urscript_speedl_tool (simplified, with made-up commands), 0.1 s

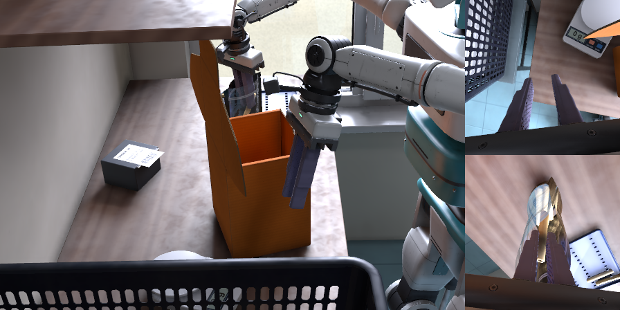R -14 883 1650, 10 99 11, -73 0 68, 13. L 63 712 973, -25 96 -15, -25 9 96, 30. Base. Camera 1045, -3 54 84, 100 6 0

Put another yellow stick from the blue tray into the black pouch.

right: speedl(in_tool([0.003, -0.001, 0.044, 0.00, -0.01, -0.04]), a=5)
right: rq_move(231)
left: speedl(in_tool([0.000, 0.000, 0.000, 0.00, 0.00, 0.00]), a=5)
left: rq_move(195)
set_base([0.000, 0.000, 0.00])
